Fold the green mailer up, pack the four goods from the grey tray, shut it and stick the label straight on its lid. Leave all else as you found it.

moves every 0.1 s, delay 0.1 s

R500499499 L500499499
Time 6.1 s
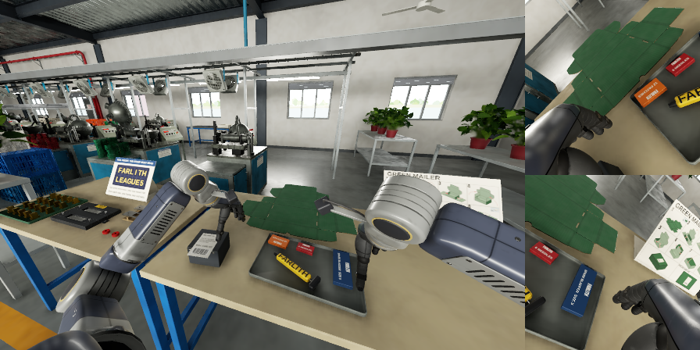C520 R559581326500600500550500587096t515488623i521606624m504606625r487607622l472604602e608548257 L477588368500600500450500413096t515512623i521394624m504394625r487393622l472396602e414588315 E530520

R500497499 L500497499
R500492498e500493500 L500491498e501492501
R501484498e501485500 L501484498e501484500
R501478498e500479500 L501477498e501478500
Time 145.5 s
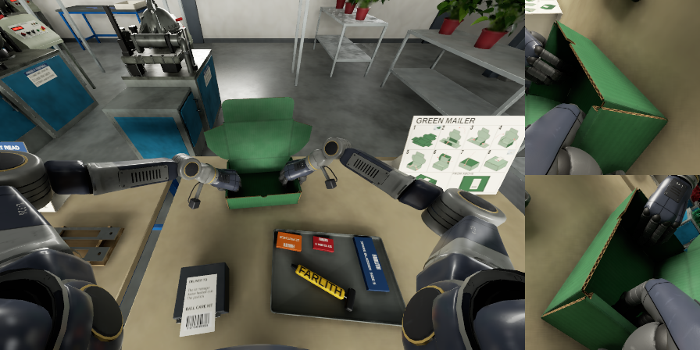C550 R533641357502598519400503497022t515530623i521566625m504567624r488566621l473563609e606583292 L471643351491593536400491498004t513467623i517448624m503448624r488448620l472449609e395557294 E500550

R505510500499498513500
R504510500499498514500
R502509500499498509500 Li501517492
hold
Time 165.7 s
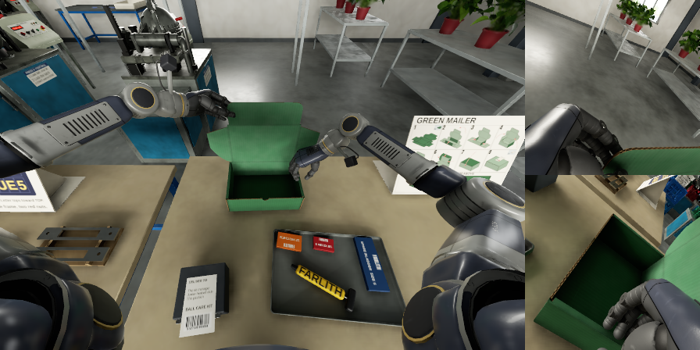C550 R539624352499600500400499499019t515529625i521565625m504561622r487565622l473567609e609575292 L479571374587550502505497400009t516466624i521441625m504443625r488443622l473441609e389546283 E500550

Rm500508506 Lt499496500i500505500m500505500r500505500l500505500
Rm499509506 Lt499496500i500505500m500504500l500504500
Lt500499500i500504500m500501500r500501500l500503500
Rm499510506 L501500499t501487495i499505497m500503498r500502499l500503500
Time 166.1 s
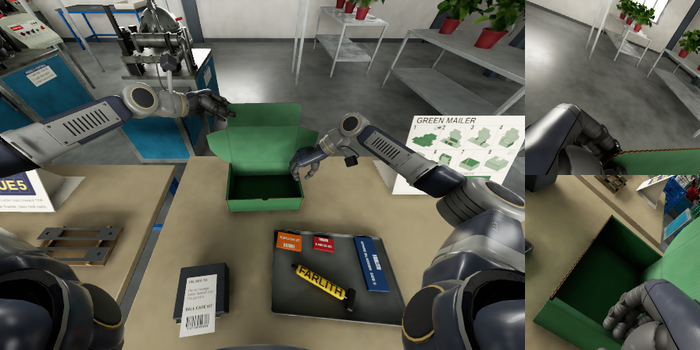C550 R539623352499600500400499499019t515529625i521565625m504562624r487565622l473567609e609575292 L479571374587550503505497400001t515463625i521447626m504447626r488447622l473447609e389546283 E500550

Lt503475489i499510495m500506496r500504498
Rm499511506 Lt504469484i499514493m500508495r501505498
Rm499512506 Lt504471485m500509495
Li498515493m501510495l500501500
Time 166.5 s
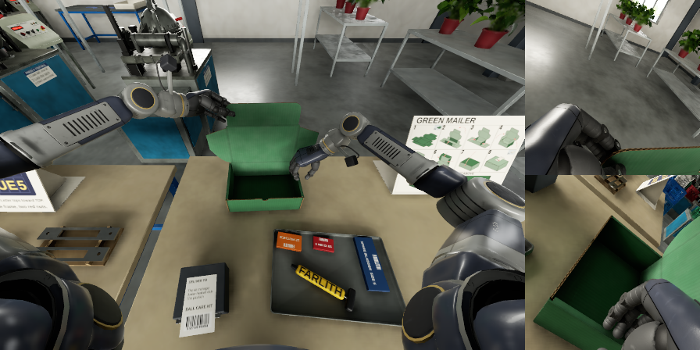C550 R539623352499600500400499499019t515529625i521565625m504562624r487565622l473567609e609575292 L479571374587550502505497400000t515460623i522448625m504447625r488448622l473449609e389546283 E500550

Rm499513506 Lt503472486r500505497
hold
Rm499513506 L501499501
Rm499514506
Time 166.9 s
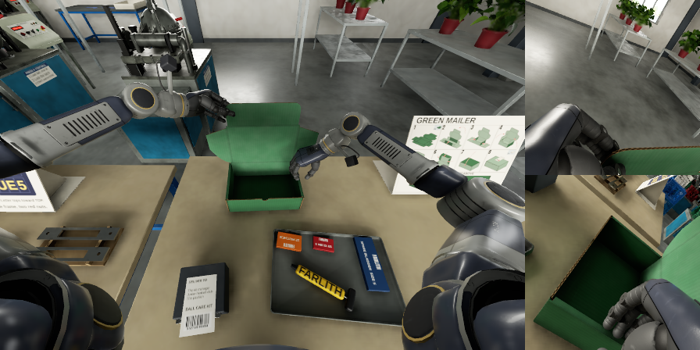C550 R539623352499600500400499499020t515529625i521565625m504563625r487565622l473567609e609575292 L479571374587550503505497400000t515460623i520447625m505447625r487448621l473450609e389546283 E500550

hold
Rm499515506
hold
L500500499501500500500
Rm499516506 L501501494510500500500
L501501488520500501500
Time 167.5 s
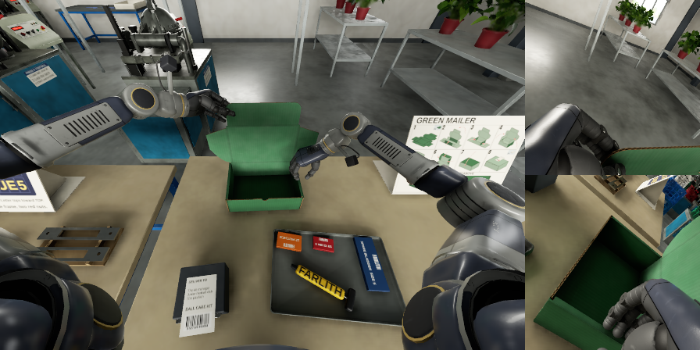C550 R539623352499600500400499499020t515529625i521565625m504563625r487565622l473567609e609575292 L479571374587550504504500400000t515459623i520447625m505448625r487448621l473450609e389546283 E500550

L501503485525500501500
L502505485526500501500
Rm499516506 L502507486525500501500i500518492r501501500
L504508486524500501500
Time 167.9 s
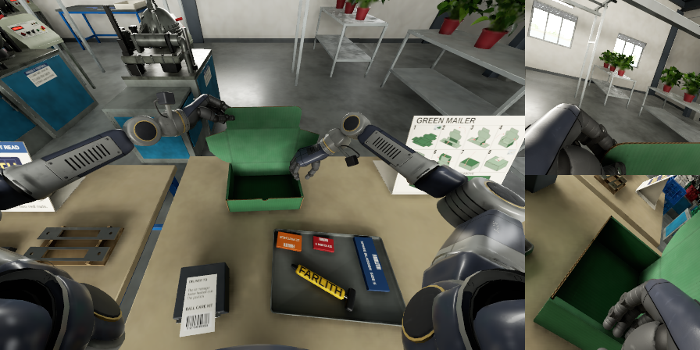C550 R540623352499600501400499499020t515529625i521565625m504564625r487565622l473567609e609575293 L478572368586545525505541409000t516458623i519445625m505449625r488451620l473450609e383562275 E500550

Rm499516505 L505509488522500502500t502474488i500520491m500508496e510580484
L505511491520501502500e525593482
Rm499516505 L504511493516501501500t500476489i500522490r500501500
L505509496509501501500
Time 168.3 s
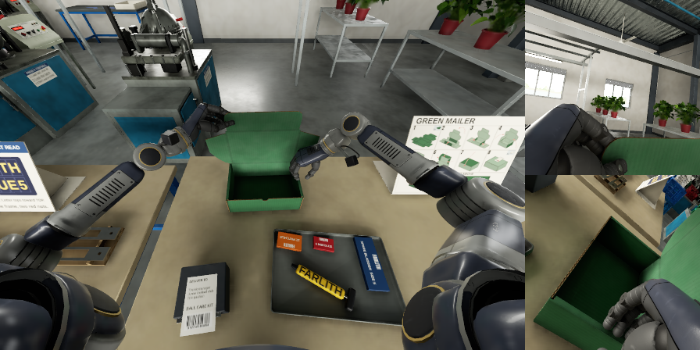C550 R540623353499600501400499499020t515529625i521565625m504564625r487565622l473567609e609575293 L478574364585536538505566425000t520456623i523443626m504449625r488451620l473450609e391597268 E500550

Rm498517505 Lt496478488
hold
hold
L506510499507501502500e524532493
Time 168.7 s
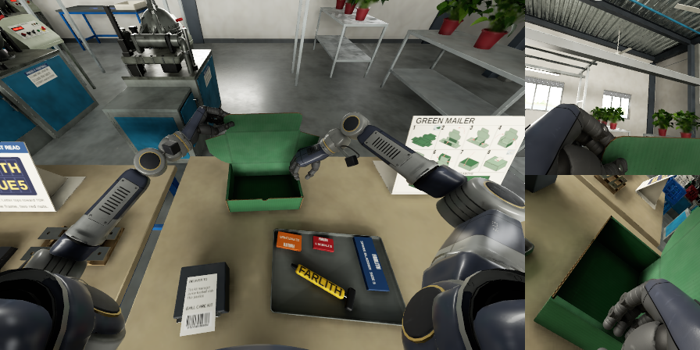C550 R540623353499600501400499499021t515529625i521565625m504565625r487565622l473567609e609575293 L478574364585535539505568427000t520456622i523443626m504449625r488452620l473450609e393600267 E500550

L506514496516501502500t495478489i497524488r500501500e552559485
Rm499516506 L506518495520501502500
L506522496523501503500t499476487i498521491
L505526498526500503500
